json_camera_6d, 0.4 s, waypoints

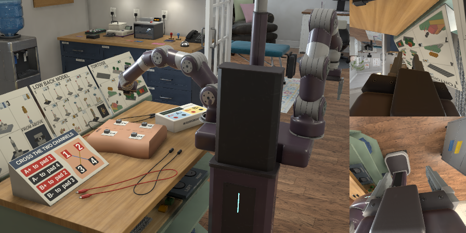R 666 -93 1815, 0 94 35, 92 14 -38, 94. L -248 -140 2225, -5 19 98, -99 -14 -3, 30. Base. Camera 1600, 0 -94 -35
{"right": {"position": [0.666, -0.093, 1.815], "rotation": [0.401, -0.318, 0.859, 0.916, 0.140, -0.375], "gripper": 0.094}, "left": {"position": [-0.248, -0.140, 2.225], "rotation": [-0.130, 0.971, -0.199, -0.990, -0.138, -0.027], "gripper": 0.030}, "base": [0.000, 0.000, 0.000]}

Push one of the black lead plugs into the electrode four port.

{"right": {"position": [0.666, -0.093, 1.815], "rotation": [0.401, -0.319, 0.859, 0.916, 0.142, -0.375], "gripper": 0.094}, "left": {"position": [-0.174, -0.153, 2.175], "rotation": [-0.324, 0.934, -0.151, -0.867, -0.229, 0.443], "gripper": 0.030}, "base": [0.000, 0.000, 0.000]}
